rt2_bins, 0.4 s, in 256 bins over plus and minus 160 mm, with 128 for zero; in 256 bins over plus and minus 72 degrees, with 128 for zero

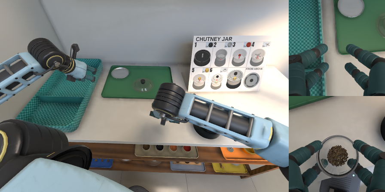R 411 128 108, 42 12 -90, 25 -97 -1, 49, tips 18 -31 131, 19 34 131, -19 27 130, -19 -25 130. L 363 504 175, 52 24 -82, 42 -91 0, 29, tips 19 22 131, 19 -23 131, -19 -22 131, -19 22 131. Base. Head 32 48. Camera 119 45 544, 56 36 -74, 54 -84 0

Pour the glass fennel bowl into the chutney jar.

0 149 94 143 126 143 81 177 128 128 128 128 128 128 128 128 128 128 128 128 128 128 128 128 128 128 190 128 128 128 128 128 128 128 128 128 128 128 128 128 128 128 128 128
